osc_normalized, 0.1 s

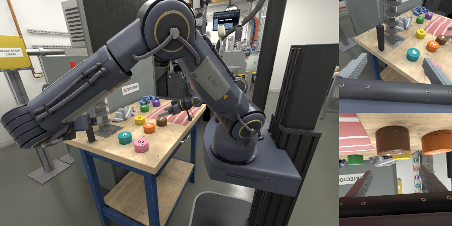R 441 -131 903, 91 0 -40, 0 100 0, 93. L 559 331 1033, 43 -81 -39, -88 -47 0, 110. Base. Camera 121 686 1247, 30 -88 -37, -95 -31 -3

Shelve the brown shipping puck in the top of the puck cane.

[0.018, 0.001, -0.079, 0.000, 0.000, 0.000, -0.69, -0.004, 0.000, 0.001, 0.000, 0.000, 0.000, -1.00, 0.000, 0.000, 0.000]
